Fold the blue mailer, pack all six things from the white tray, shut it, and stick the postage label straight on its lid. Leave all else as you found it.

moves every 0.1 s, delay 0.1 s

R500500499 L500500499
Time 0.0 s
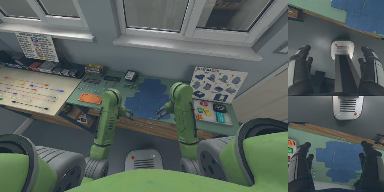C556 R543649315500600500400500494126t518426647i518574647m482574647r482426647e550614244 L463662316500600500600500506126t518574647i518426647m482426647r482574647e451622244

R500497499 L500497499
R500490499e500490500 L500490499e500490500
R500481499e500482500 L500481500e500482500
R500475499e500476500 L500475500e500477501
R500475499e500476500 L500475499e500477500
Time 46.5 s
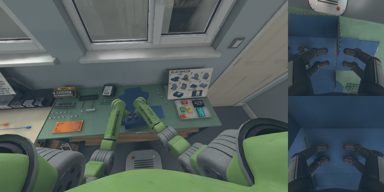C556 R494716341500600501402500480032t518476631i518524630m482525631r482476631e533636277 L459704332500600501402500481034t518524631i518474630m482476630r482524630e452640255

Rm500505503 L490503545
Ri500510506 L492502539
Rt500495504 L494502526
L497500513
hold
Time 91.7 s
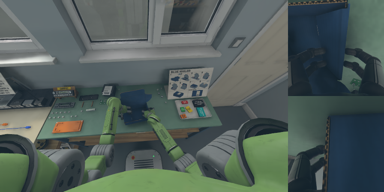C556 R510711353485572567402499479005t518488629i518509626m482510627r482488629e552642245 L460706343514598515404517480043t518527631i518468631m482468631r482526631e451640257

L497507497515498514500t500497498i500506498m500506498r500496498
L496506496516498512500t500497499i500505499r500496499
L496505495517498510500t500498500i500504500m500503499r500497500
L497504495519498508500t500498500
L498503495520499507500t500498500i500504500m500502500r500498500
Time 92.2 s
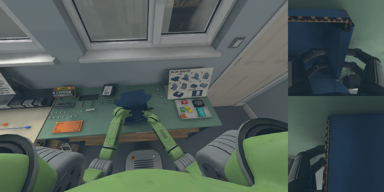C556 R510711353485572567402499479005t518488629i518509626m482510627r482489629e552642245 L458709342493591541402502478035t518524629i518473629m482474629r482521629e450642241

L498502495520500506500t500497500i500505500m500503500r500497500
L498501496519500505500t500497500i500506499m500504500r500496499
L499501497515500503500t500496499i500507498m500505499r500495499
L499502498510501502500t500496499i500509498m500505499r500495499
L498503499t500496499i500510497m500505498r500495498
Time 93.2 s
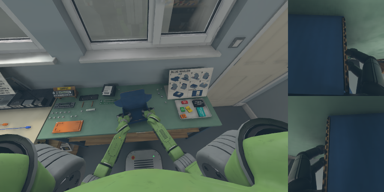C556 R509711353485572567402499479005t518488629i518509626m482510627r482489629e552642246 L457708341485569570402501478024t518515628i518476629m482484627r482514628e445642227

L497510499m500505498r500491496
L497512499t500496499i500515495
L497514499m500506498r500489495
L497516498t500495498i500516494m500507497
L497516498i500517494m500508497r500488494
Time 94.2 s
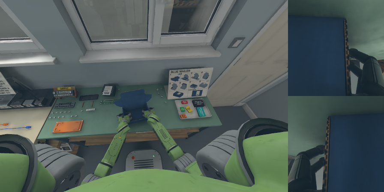C556 R509711354485572567402499480005t518488629i518509627m482510627r482488629e552642247 L457709342485569571403502478023t518515628i518476628m482484626r482515628e445643228

Rt501515490i500481487m500481487r500524482 L497508498m500512495r500483491
L497507498t500491495i500522490m500513494r500483490
Lr500482490
Ri500480487 Lt500490494i500522489m500514493r500482489
Lr500481489
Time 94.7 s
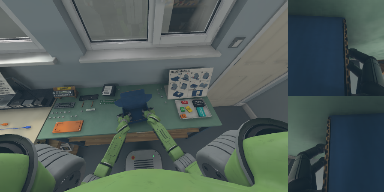C556 R510711353485572567402500479005t519488629i518510627m482510627r482489629e552642246 L457709341485569571403502478019t518515628i518479629m482485626r482514628e445642227

Lt500490494i500521489m500514493r500481488
Li500520488m500514492r500480487
Lt500489493i500520488m500515492
L498509499i500520488r500479487
L499513499i500520487m500516491r500479486
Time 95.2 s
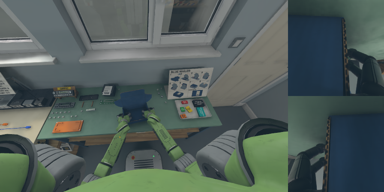C556 R510711353486572567402500479005t519488629i518509627m482510627r482488629e552642246 L457709341485570570403501477015t518513628i518483628m482487625r482513628e446642227

L499516498t500489493i500521486
hold
hold
hold
hold
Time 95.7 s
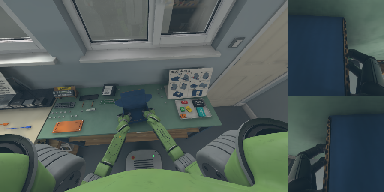C556 R510711354486572568402500480005t519488629i518509627m482510627r482488629e552642247 L457709342485570570403502478014t518513628i518483628m482487625r482513627e446643229

L498511498
L498507498
L498506499
Lt501485492i500517491m500518491r500476485
Li500517490
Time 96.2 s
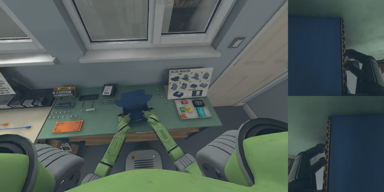C556 R510710353486572567402500480005t519488629i518509627m482510627r482488629e552642246 L457709341484571569403500477005t518512627i518490625m482490625r482512627e446642228

Li500518489m500518490
Lt500485490m500519488r500476483
hold
Rt499513491i500482489m500483489r500523484 L500508500t499487490i500517489m500517489r500477484
Rt499511492i500484491m500485491r500520487 L500514500t499488493i500515492m500515492r500480487
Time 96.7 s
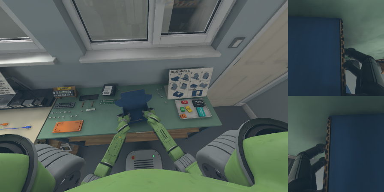C556 R510711353486572568402500480005t519488629i518509627m482510627r482488629e552642246 L457709341484570570402500478005t519511629i518490626m482490626r482511629e445642228

Rt499510493i500486492m500487492r500518488 L499521501t500490493i500512493m500513493r500481488
Rt500509494i500488494m500489494r500517490 L499524500t501491495i500511495m500511495r500483491
Rt500508494i500489494m500490494r500516490 L499525500i500510495m500510495r500484491
Rt500508495i500490495m500491495r500515491 L498525499t500492495i500509496m500509496r500485492
Rt500507495r500514491 Li500508496m500508496
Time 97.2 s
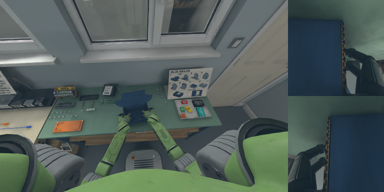C556 R510711354486572568402500480005t518488629i518509627m482509627r482488629e552642248 L457710343485570569402500479005t519512629i518490626m482490626r482512628e446643230

Ri500491495m500492495 Lt500492496i500507497r500485493
Ri500491496m500492496r500514492 Lm500507497
Rt500506496i500493497m500494497r500512493 Lt500493497i500505498m500506498r500487494
Rt500505497i500495498m500495498r500511494 Lt500494497i500504499m500504499r500488495
Rt500504497m500497498r500509495 L496523500t500495497i500502499m500503499r500490495
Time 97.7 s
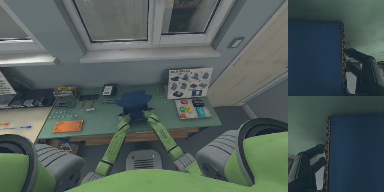C556 R510711354486572568402500480005t519488629i518509627m482509627r482488629e552642248 L457711343486572568402500479005t518512629i518491626m482490626r482512629e446643231

Rt500504498i500497499m500498499 Lt500496498m500502500r500491496
Rt500503498r500508496 Li500501500m500501500
L497523500r500492497
Ri500498500m500499500r500507497 Lt500497499i500501500m500501500
Lr500493497
Li500501500
Rt500502499i500499500r500505498 L497522500t500498499m500501500r500495498
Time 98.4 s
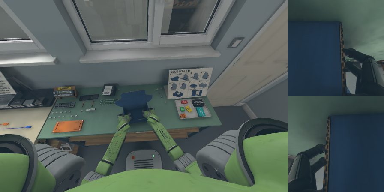C556 R510711354486572568402500481005t519487629i518509627m482510627r482488629e551642248 L457711343485572567402498480006t518511629i518490627m482490627r482511629e446643231

R501509502506498501500t500501500m500499500r500502499 L497514499t500499500i500501500m500501500r500498500
R500505502506497501500t500499500i500501500m500501500r500499500 L497505500t500501500i500499500m500499500r500501500
R500501503t500499500 L497499500t500501500r500501500
R500498503t500498500i500502500m500503500r500499500 L496496501t500501499i500498500m500498500r500502500
R501497501t500498500i500503500m500503500r500499500 L498495501t500502500i500497500m500498500r500502500
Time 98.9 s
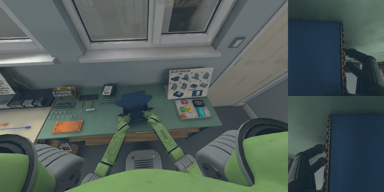C556 R510710352485572568402500478008t519486630i518510627m482510627r482486630e553642244 L457710340485572567402501478009t518513629i518488627m482488627r482513629e446642227

R501498500t500495500i500507501m500507501r500495500 L499496500t500506500i500493500m500494500r500506500
R501499500t500490501i500513502m500513502r500489500 L499497500t500512501i500485502m500485502r500511501
R500497500501500500500t500486502i500516503m500516503r500486501 L499497500501500500500t500515501i500483502m500483502r500515501
R501489499497500499500i500513502 L500488500496499499500t500511501i500488502m500488502
R501478498492500498500m500508501 L500478498491499498500i500495502
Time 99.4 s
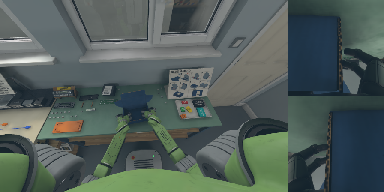C556 R510708352485570570402500478036t519473631i518524630m482525629r482474630e553642243 L456708340484570569402500478039t518527630i518473629m482473629r482526630e445642226

R503466495486500497500m500504501r500497500 L500466494486500496500t500502501m500498501
R506459490482499496500 L499460489482501495500
R515458486480499496500t500500499i500501501 L493459481480501495500
R524464484480500495500 L486464475480500496500
R526474486483500496500 L483473475483500497500
